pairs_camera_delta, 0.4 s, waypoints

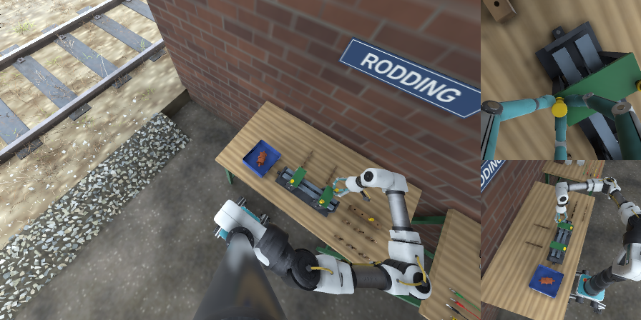R 570 179 957, -5 36 93, -99 -14 0, 13, tips 0 -15 201, 11 5 201, -10 5 200. Base. Camera 1120, -1 -36 -93

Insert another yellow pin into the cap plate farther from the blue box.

position x=+0 y=+1 z=+1 rotation rx=-0.1 ry=-0.1 rz=+0.0 grip=+23 thumb thumb_x=+0 thumb_y=-13 thumb_z=-1 index index_x=+12 index_y=+7 index_z=-1 middle middle_x=-12 middle_y=+7 middle_z=+0 | base forward=+0 left=+0 turn_left=+0.0
